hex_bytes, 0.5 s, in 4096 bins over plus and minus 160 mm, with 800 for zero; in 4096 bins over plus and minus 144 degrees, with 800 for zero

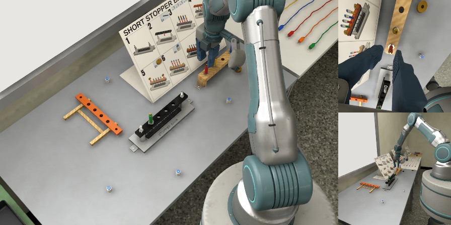R 144 1068 953, 0 100 0, 71 0 -70, 27. Camera 1187, 0 82 57, 100 0 0

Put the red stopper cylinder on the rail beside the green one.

7F17D49CE800800800B2A
